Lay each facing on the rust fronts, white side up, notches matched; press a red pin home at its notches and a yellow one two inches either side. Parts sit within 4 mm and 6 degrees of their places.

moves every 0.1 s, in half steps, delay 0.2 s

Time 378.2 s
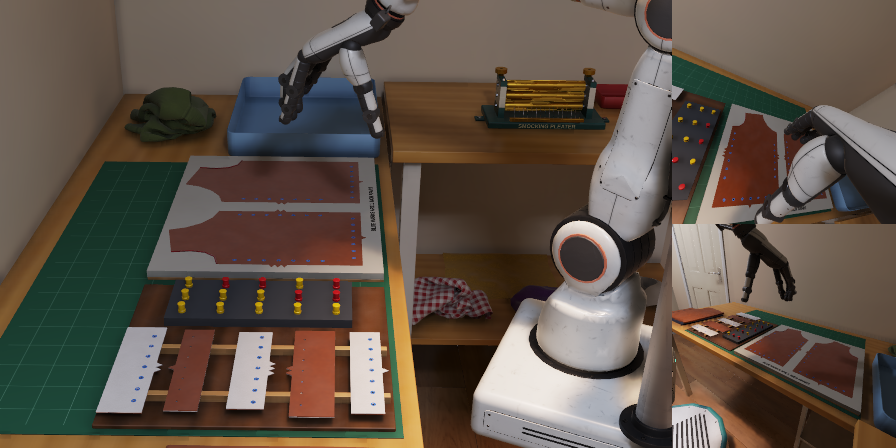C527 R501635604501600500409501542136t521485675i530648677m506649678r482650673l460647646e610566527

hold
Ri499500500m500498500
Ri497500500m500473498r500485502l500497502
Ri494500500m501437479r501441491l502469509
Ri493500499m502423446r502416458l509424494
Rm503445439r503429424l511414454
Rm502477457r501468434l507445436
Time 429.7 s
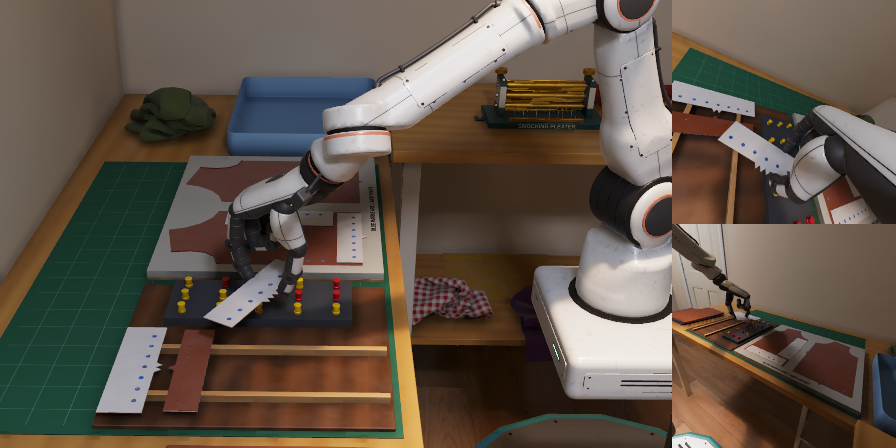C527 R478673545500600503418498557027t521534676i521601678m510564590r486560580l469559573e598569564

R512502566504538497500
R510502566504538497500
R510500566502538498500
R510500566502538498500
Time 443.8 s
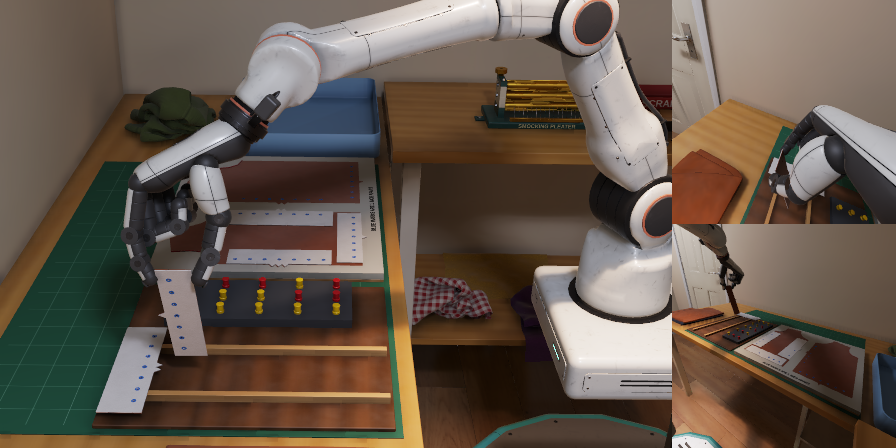C527 R453642492499591458400499500024t521535676i521596678m509564589r485561579l469560572e584575560

R503504510464500500500
R503508510464500500500
R503510512464500500500
R502514514466500500500
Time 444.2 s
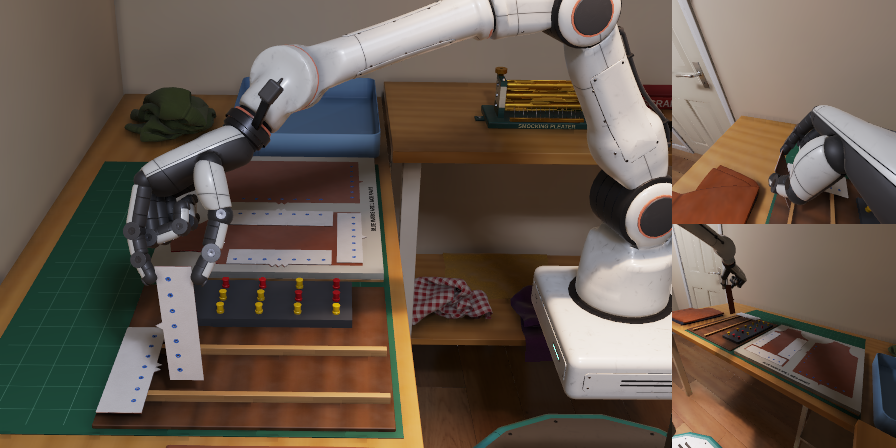C527 R453642492499576435400499500024t521535676i521596678m509564589r485561579l469560572e585574564

R502520518464502500500
R502524520462502499500t499509498
R503530525460500499500
R503538527462500499500
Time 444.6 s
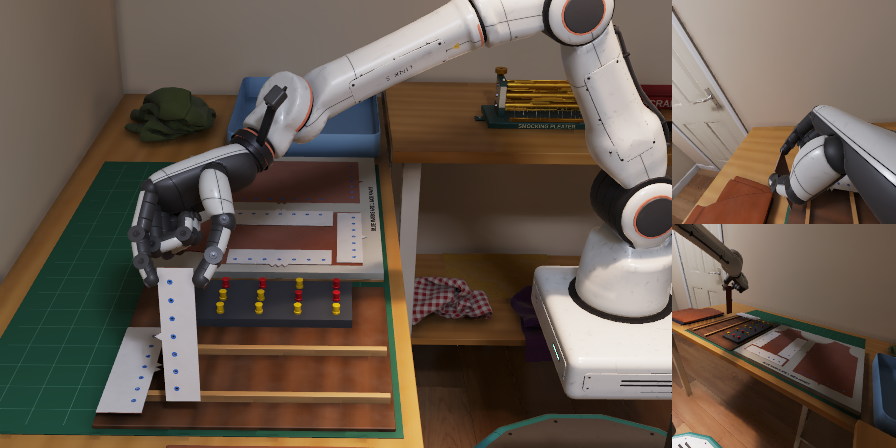C527 R453645494498557418400499501024t521535676i521596678m509564589r485561579l469560572e582575567

R503548529464500498500
R502548536472500499500
R500534550484500500500
R503522559t502509499
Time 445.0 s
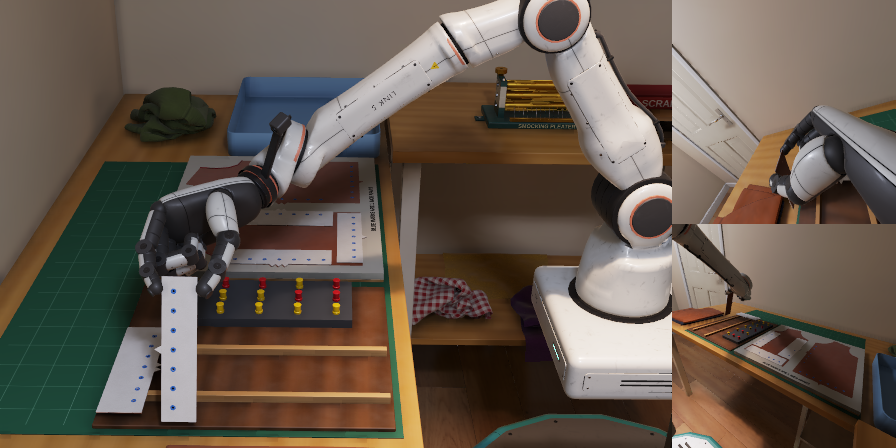C527 R454653499498534406400500502024t520535676i521596678m509564589r485561579l469560572e573580569

R502522563
R502526563
R500534563
R501536557
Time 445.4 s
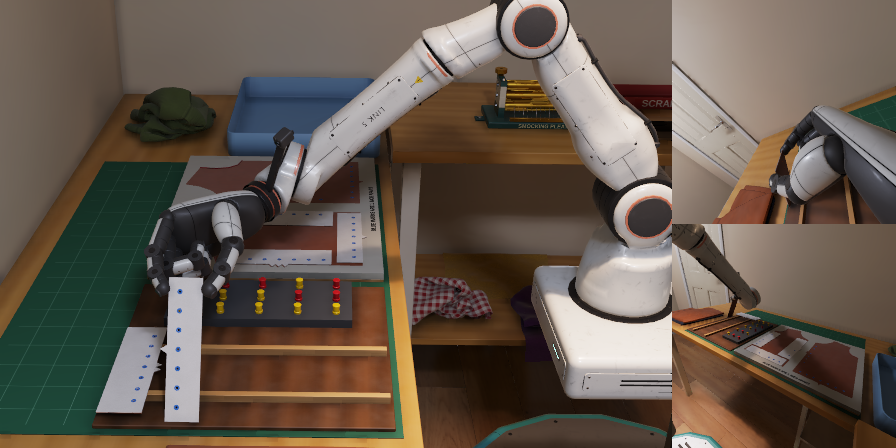C527 R454658512498529404400500502024t521535676i521596678m509564589r485561579l469560572e570582574

R502540551502498500500
R503542545510498499500
R502536532522500501500
R501534524532500500500
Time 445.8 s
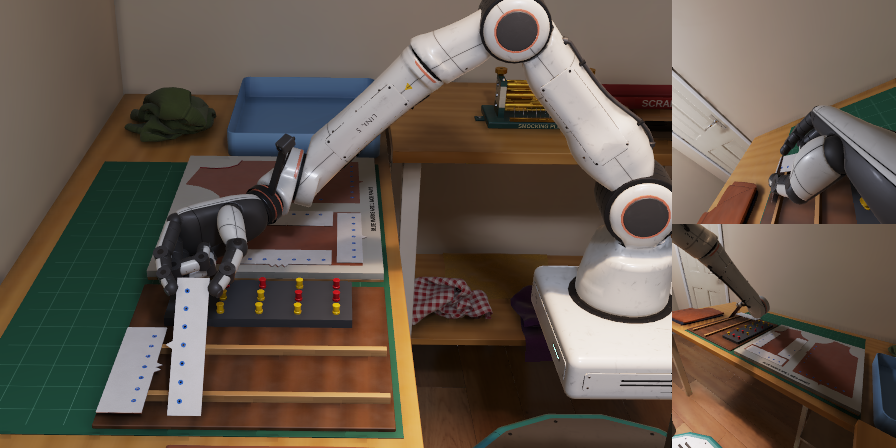C527 R454667524499531405400500502024t521535677i521596678m509564589r485561579l469560572e566586579

R502532520536500500500
R500528516534500500500
R501520510526500501500
R501514506518500500500
